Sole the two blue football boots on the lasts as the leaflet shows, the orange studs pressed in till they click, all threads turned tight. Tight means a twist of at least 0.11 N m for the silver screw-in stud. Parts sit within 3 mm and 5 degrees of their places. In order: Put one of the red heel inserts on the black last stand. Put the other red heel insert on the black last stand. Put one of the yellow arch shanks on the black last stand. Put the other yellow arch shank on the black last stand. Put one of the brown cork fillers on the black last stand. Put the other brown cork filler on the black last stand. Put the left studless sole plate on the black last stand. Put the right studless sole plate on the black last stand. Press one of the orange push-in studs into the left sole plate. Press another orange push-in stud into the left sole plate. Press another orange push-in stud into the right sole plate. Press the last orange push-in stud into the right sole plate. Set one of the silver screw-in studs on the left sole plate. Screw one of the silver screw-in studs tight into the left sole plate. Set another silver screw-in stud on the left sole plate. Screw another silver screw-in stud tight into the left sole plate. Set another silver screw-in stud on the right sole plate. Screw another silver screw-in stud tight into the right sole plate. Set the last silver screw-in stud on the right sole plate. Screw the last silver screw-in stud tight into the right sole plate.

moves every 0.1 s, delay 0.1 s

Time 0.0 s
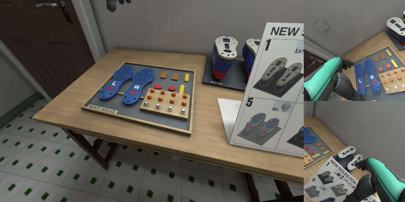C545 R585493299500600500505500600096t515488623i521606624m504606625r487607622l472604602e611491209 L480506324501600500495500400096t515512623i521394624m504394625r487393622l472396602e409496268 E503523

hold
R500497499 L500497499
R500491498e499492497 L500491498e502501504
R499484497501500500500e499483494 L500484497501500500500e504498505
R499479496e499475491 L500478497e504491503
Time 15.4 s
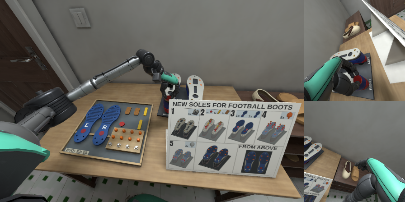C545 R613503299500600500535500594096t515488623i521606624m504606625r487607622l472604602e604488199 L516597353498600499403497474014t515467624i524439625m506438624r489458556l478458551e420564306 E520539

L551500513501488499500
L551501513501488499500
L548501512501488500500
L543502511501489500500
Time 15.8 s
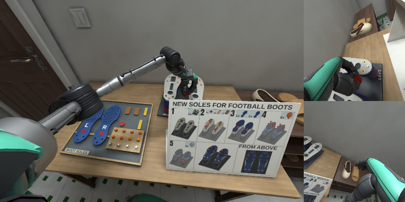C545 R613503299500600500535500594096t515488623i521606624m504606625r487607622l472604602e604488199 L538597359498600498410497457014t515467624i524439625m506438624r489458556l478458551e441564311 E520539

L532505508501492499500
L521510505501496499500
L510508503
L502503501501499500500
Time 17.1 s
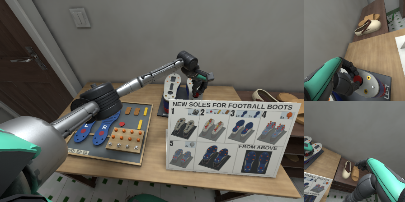C545 R613503299500600500535500594096t515488623i521606624m504606625r487607622l472604602e604488199 L551602362498600499415498448014t515467624i524439625m506438624r489458556l478458551e457563310 E520539

hold
L499500499
L498500498
hold
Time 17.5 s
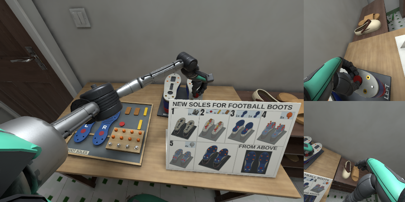C545 R613503299500600500535500594096t515488623i521606624m504606625r487607622l472604602e604488199 L551603362498600499415498448014t515467624i524439625m506438624r489458556l478458551e457563310 E520539

L499501500
L499501500t501491497i499504499m500503499r500500501l500501501
Lt501499499i499498500m500498500r500500503l501502502
Lt500509500i500491500m500492500r501502508l501501505
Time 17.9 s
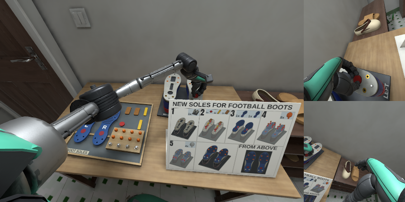C545 R613503299500600500535500594096t515488623i521606624m504606625r487607622l472604602e604488199 L550604362498600499415498448014t515467624i524438625m506438624r490458556l478458551e456564310 E520539

L500500500t500512501i500489500m500490501l501501505
Lt500512501i500490500m500491501r500501503l500501504
Lt500506501i500492501r500500502l500500502
Lr500500502l500500502
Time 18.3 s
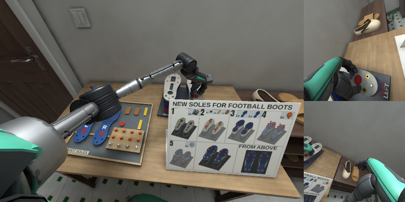C545 R613503299500600500535500594096t515488623i521606624m504606625r487607622l472604602e604488199 L550603362498600499415498448036t515478624i524428625m506428625r490459563l478460557e456564310 E520539

Lr500500502
L500498500i500498500r500500502
L500493500l500500501
L501489500i500501500
L501488500i500502500e500492503
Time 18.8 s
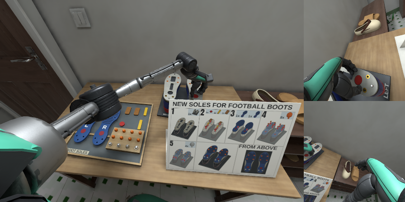C545 R613503299500600500535500594096t515488623i521606624m504606625r487607622l472604602e604488199 L550602362498600499415498448039t515480625i524424626m506427625r490460566l478460558e456563310 E520539

L501490500i500503500l501501501
hold
hold
hold
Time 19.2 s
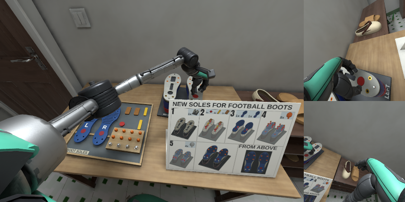C545 R613503299500600500535500594096t515488623i521606624m504606625r487607622l472604602e604488199 L550599362498600499415498448038t515480625i524427625m506427625r490460566l479461560e457561311 E520539

L491496498500503500500
L481494496500506500500
L469495494500510500500
L459498491500514500500
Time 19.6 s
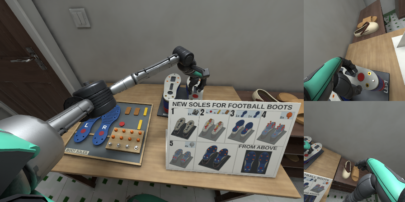C545 R613503299500600500535500594096t515488623i521606624m504606625r487607622l472604602e604488199 L545597361498600499412498453038t515480625i524427625m506427625r490460566l479461560e452562311 E520539

L453499490499517500500
L451500490499518500500
L451500490499518500500
L450500489499517500500
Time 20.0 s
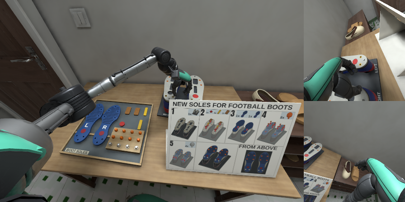C545 R613503299500600500535500594096t515488623i521606624m504606625r487607622l472604602e604488199 L526597357498600500403499476038t515480625i524427625m506427625r490460566l479461560e435564310 E520539

L450500489499517501500
L450500490499518501500
L452502490499518500500e468494489
L453504490499518500500
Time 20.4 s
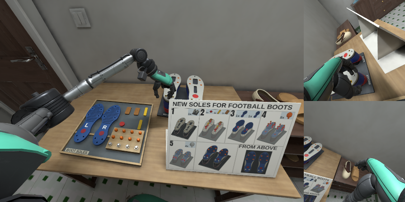C545 R613503299500600500535500594096t515488623i521606624m504606625r487607622l472604602e604488199 L504597352498600501400498502038t515480625i524427625m506427625r490460566l479461560e418565305 E520539

L453508490499517501500
L452513490499516501500
L452517490499516500500
L452520490499516500500
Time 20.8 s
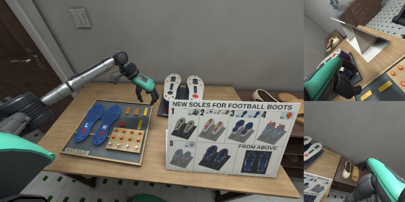C545 R613503299500600500535500594096t515488623i521606624m504606625r487607622l472604602e604488199 L484601348498600502403498526038t515480625i524427625m506427625r490460566l479461560e406563299 E520539

L453524490499516501500
L454525490499517501500
L456525491499517500500
L458524492499515500500
